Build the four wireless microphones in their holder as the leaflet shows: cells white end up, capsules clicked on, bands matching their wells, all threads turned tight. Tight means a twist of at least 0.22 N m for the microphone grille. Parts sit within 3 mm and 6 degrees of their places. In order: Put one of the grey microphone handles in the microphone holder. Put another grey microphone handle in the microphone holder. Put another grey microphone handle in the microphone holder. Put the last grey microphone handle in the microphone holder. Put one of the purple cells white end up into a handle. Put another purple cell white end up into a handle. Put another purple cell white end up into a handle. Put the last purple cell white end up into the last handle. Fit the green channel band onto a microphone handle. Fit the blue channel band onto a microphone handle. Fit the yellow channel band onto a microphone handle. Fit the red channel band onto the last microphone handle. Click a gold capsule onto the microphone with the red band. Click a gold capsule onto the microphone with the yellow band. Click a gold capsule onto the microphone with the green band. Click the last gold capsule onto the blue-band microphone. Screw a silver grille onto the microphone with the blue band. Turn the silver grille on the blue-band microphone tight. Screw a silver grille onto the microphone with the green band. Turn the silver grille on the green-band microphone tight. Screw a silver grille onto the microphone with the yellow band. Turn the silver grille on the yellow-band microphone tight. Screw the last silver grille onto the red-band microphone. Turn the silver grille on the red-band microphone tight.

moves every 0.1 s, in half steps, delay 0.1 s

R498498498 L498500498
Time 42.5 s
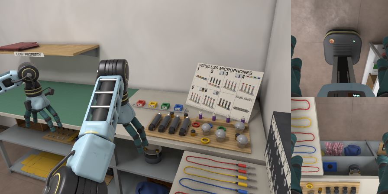C524 R477594383500600500406500535112t519434631i519566631m481566631r481434631e463575317 L389605435500600500594500465112t519566631i519434631m481434631r481566631e329574395

R498494498 L498496498
R498486498e500488502 L498486498e502488502
R496472498e500472502 L496472498e500474502
R496458498e500458502 L496458498e500458502
R496444498e498450504 L496446498e504454502
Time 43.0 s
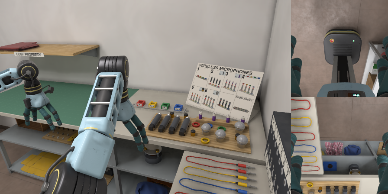C524 R477591383500600500406500535112t519434631i519566631m481566631r481434631e463573317 L389602435500600500594500465112t519566631i519434631m481434631r481566631e329572395

R498436498e497446508 L498438498e508452501
R498438500e497446508 L498438498e508452501
R498444500e498446504 L498442498e506452499
R496448498e498448502 L498448498e504450500
R496448498e500450502 L496448498e502450500
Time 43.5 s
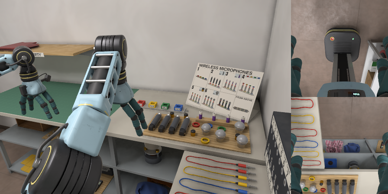C524 R477578383500600500406500535112t519434631i519566631m481566631r481434631e462561318 L389589435500600500594500465112t519566631i519434631m481434631r481566631e330561395

R498448498e500450502 L496448498e502452502
R498448498e500450502 L496448498e502452502
R498450498e500450502 L498452500e502452502
R496448498e500450502 L498450498e502452502
R496448498e500450502 L498450498e502452502
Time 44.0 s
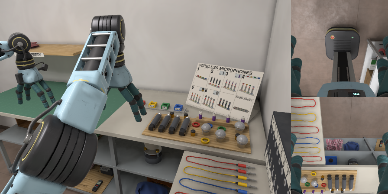C524 R477566383500600500406500535112t519434631i519566631m481566631r481434631e462550318 L389577435500600500594500465112t519566631i519434631m481434631r481566631e330549394

R498448498e500450502 L496450498e502452502
R498448498e500450502 L496450498e502452502
R498454498e502452500 L496454498e498450502
R496464498e506456495 L498464498e494452503
L498478498e496468502
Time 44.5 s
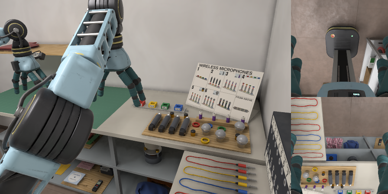C524 R477555383500600500406500535112t519434631i519566631m481566631r481434631e462539318 L389566435500600500594500465112t519566631i519434631m481434631r481566631e329538395

R496490498 Le500488502
hold
hold
hold
hold
hold
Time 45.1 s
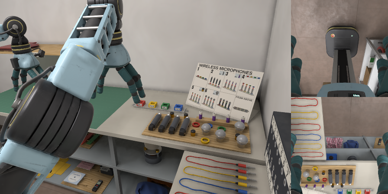C524 R477554383500600500406500535112t519434631i519566631m481566631r481434631e463535317 L389565435500600500594500465112t519566631i519434631m481434631r481566631e329534395

R498498498 B504497503
L496500498 B511493507
B518489511
B523485515
B529481519
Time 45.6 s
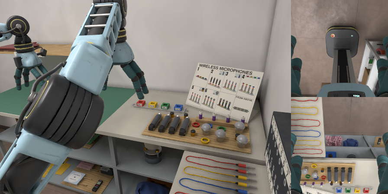C524 R480554390500600500406500533112t519434631i519566631m481566631r481434631e467535322 L391565440500600500594500467112t519566631i519434631m481434631r481566631e331534397

B535478522
B541475525
B545472529
B549469532
B553467533
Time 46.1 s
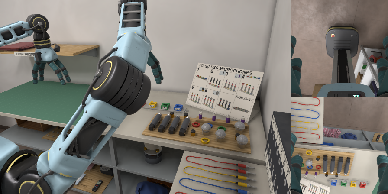C524 R493554417500600500403500524112t519434631i519566631m481566631r481434631e485535347 L400565459500600500597500476112t519566631i519434631m481434631r481566631e343534410

B556466534
B558465536
B559464537
B559464538
B559464538
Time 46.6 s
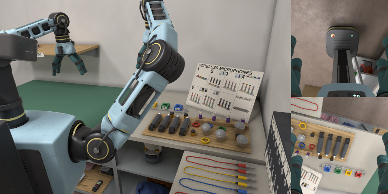C524 R507554459500600500401500510112t519434631i519566631m481566631r481434631e508535387 L409565487500600500599500490112t519566631i519434631m481434631r481566631e359534430

B558464537
B556466535
B553467533
B550469532
B546471530
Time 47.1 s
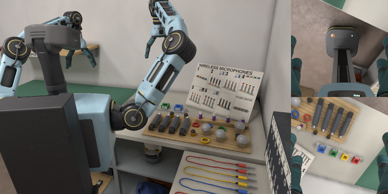C524 R514554502500600500400500497112t519434631i519566631m481566631r481434631e525535431 L413565516500600500600500504112t519566631i519434631m481434631r481566631e371534453

B542474526
B537477523
B531480520
B525484516
B519488512
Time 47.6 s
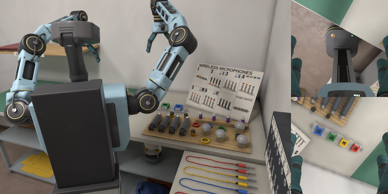C524 R516554531500600500401500487112t519434631i519566631m481566631r481434631e534535463 L414565536500600500599500513112t519566631i519434631m481434631r481566631e378534470

B513492508
B506496504
hold
hold
R498500496
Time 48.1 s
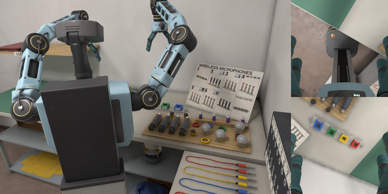C524 R515554537500600500401500485112t519434631i519566631m481566631r481434631e536535472 L414565540500600500599500515112t519566631i519434631m481434631r481566631e380533475

R494510505498494502500
R487526511497480506500
R474548517495462513500
R460572520494442523500e528546537
R448592519495424533500e539566546
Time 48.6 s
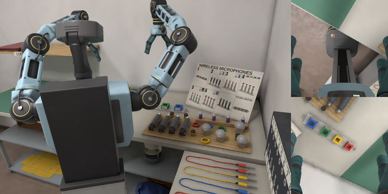C524 R512560539495600497405495471112t519434631i519566631m481566631r481434631e537537474 L414565540500600500599500515112t519566631i519434631m481434631r481566631e380534475

R441608516498410542500e549586547
R438616506505402552500e554598539
R441614494514398563500e561614524
R450604481527400570500e563624508
R469594469541404572500e566628479
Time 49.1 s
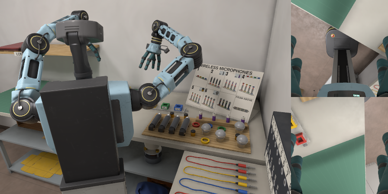C524 R499584541466593485455470416112t519434631i519566631m481566631r481434631e547555483 L414565540500600500599500515112t519566631i519434631m481434631r481566631e380534475

R504594459552410561500e565624449
R551606451560416540500e562610420
R590620439564420514500
R614622429562422494500
R621614418554422479500e528546381 Le503502506
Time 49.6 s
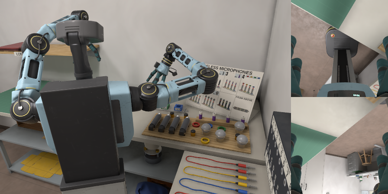C524 R506608531446583489527504404112t519434631i519566631m481566631r481434631e561581471 L414565540500600500599500515112t519566631i519434631m481434631r481566631e380534475

R618600410545424471500e519524384
R613582406537426466500e509504385
R603560407527430463500e500492396
R592542413519436464500e493482410 Le502500502
R577528422509444467500e489474427
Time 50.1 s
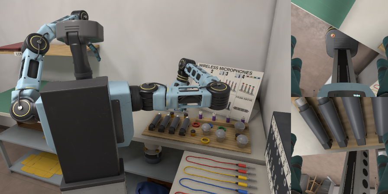C524 R533628512470595493576520438112t519434631i519566631m481566631r481434631e565587444 L414565540500600500599500515112t519566631i519434631m481434631r481566631e380534475

R560518434503452472500e489474445
R543510452500464478500e490478463
R527504469499478486500
R512500483499490492500
hold
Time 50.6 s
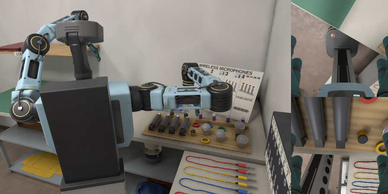C524 R544632500489599490593507464112t519434631i519566631m481566631r481434631e563582431 L414565540500600500599500515112t519566631i519434631m481434631r481566631e380534475

hold
hold
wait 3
R496498498
hold
hold
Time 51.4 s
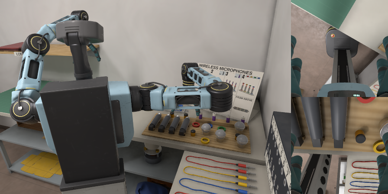C524 R545632500490599490593506465112t519434631i519566631m481566631r481434631e563582430 L414565540500600500599500515112t519566631i519434631m481434631r481566631e380534475

hold
R500498498496498504500t500503500i500497500m500497500r500503500
R500500498493498509500t500508503i500488504m500488504r500512504
R500502498487498513500t500504500i500496500m500496500r500504500
R498504500485498515500t500509499i500491499m500491499r500509499
R498506500485496515500t500506501i500490502m500490502r500510502
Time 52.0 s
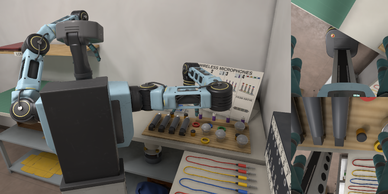C524 R544632500486598486594509466103t519440633i519559633m481559633r481441633e563582432 L414565540500600500599500515112t519566631i519434631m481434631r481566631e380534475

R498508500485496515500t500519502i500470502m500470502r500530502
R498508498485496515500t500503499i500495499m500495499r500505499
R500508498483498516500t500505498i500498497m500498497r500502497
R500508498485498515500t500501498i500505497m500505497r500495497
R498510498485496515500t500509500i500490499m500490499r500510499
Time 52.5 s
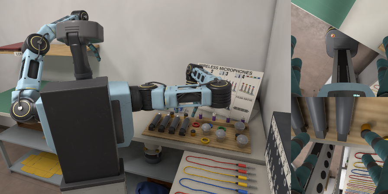C524 R544634500474593474593516466077t519451632i519544633m481544633r481456633e564582438 L414565540500600500599500515112t519566631i519434631m481434631r481566631e380534475

R498510498485496514500t500503499i500499499m500499499r500502499
R498510500485496515500t500508499i500493499m500493499r500508499
R500512500485498515500i500491499m500491499r500509499
R498514498485498515500t500517498i500474495m500473495r500526495
R498518498485496515500t500505500i500495500m500495500r500505500
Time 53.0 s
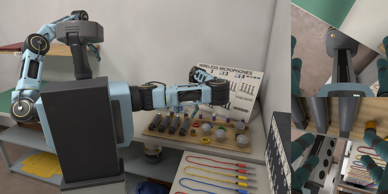C524 R544636500464585462591524466061t519461631i519538631m481538631r481462631e565583444 L414565540500600500599500515112t519566631i519434631m481434631r481566631e380534475

R498520498485496514500t500505500i500496500m500496500r500504500
R498526498487498511500t500501501i500500501m500500501r500500501
R498530498491498507500t500510499i500485497m500485497r500515497
R498522498t500504500i500494499m500494499r500506499
R498510498500500502500t500514497i500482495m500482495r500518495
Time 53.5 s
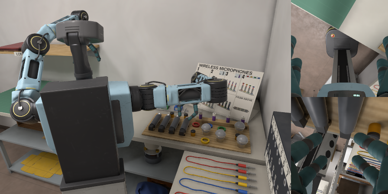C524 R544642500457576452589529465037t519471631i519525630m481524630r481476630e565584451 L414565540500600500599500515112t519566631i519434631m481434631r481566631e380534475

Rt500498501i500508502m500508502r500492502
hold
Rr500487503
hold
R500500498
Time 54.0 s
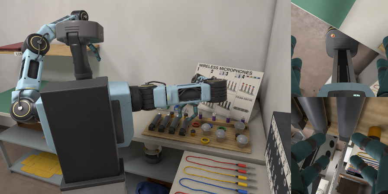C524 R544643500456576452589530465035t519474631i519525631m481525631r481475631e565585451 L414565540500600500599500515112t519566631i519434631m481434631r481566631e380534475

R500512500
R502524502
R502538502
R500544502
R500542500
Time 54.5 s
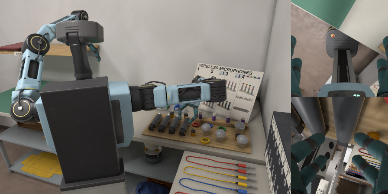C524 R544647500456576452589530465038t519473631i519527631m481527631r481473631e565585453 L414565540500600500599500515112t519566631i519434631m481434631r481566631e380534475

R500534498
R500522498
hold
R498504498
R498500498
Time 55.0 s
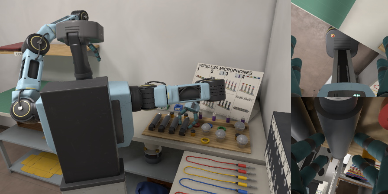C524 R544654501456576452589530465038t519473631i519527631m481527631r481473631e565586455 L414565540500600500599500515112t519566631i519434631m481434631r481566631e380534475

hold
Rt500505500i500494500m500495500r500506500
Ri500490500r500510500
Rt500505500i500495500m500495500r500505500
Rt500499500i500500499m500495500r500505500
Rm500495500r500503500
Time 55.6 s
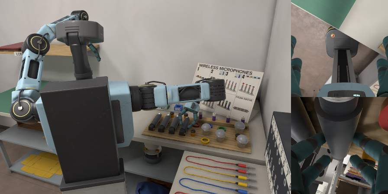C524 R544654501456576452589530465032t519476631i519523632m481523631r481480631e565586455 L414565540500600500599500515112t519566631i519434631m481434631r481566631e380534475

Rt500505498i500492498m500495498r500506498
Rt500515495i500478493m500483493r500518493
Rt500523492i500467486m500473486r500528486
R498494498t500524490i500464482m500472484r500527484
R498480498t500525490m500481489r500518489
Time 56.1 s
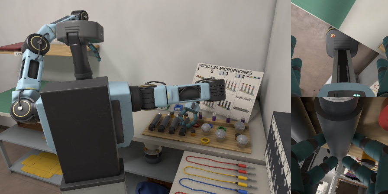C524 R544654501456576452589530465029t519477630i519522631m481507626r481495626e565586455 L414565540500600500599500515112t519566631i519434631m481434631r481566631e380534475

R498462500t500522492i500467485m500485493r500514492
R499444506506500495500t500515496i500476491m500494498r500506498
R497434514513500491500t500511497i500481494m500499500r500501500
R497438526521500488500t500513496i500477492m500495498r500505498
R498448536529500485500t500516495i500474490m500492496r500508496
